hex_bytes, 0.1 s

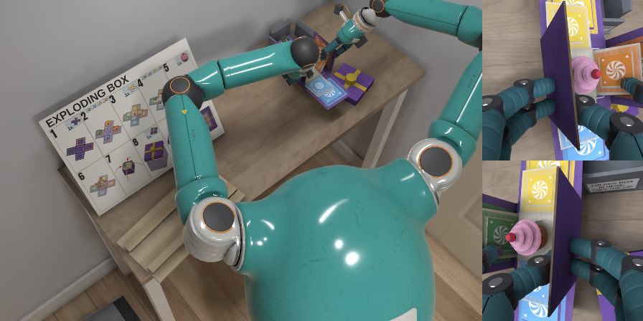R 237 1099 1023, -50 87 6, 67 34 66, 4, tips 0 -7 144, 12 15 146, -12 14 146. L 163 1098 963, 8 86 51, 83 -34 44, 2, tips 0 5 144, 12 -15 145, -12 -14 146. Base. Camera 2021, 0 85 52, 100 0 0

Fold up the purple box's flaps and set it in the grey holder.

800800800800800800FFF800800800800800800800800800800800800800800800FFF8008008008008008008008008008277D9808
